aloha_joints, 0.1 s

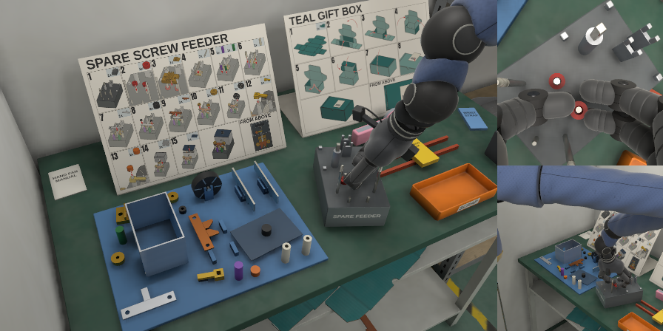R joints 84 68 -125 124 -42 -44 -147, 583 -428 94, 38 -10 -92, 12 -98 15, 6, tips 0 -16 159, 15 9 159, -15 15 160. Torso joints 898. Base. Camera 268 198 734, 52 -51 -69, -69 -72 0
[1.468, 1.186, -2.178, 2.161, -0.733, -0.759, -2.566, 0.04, 0.000, -0.016, 0.159, 0.015, 0.009, 0.159, -0.015, 0.015, 0.160, 0.898, 0.000, 0.000, 0.000]

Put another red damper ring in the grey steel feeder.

[1.464, 1.185, -2.178, 2.156, -0.726, -0.760, -2.571, 0.01, 0.000, -0.015, 0.157, 0.015, 0.009, 0.159, -0.015, 0.012, 0.159, 0.898, 0.000, 0.000, 0.000]
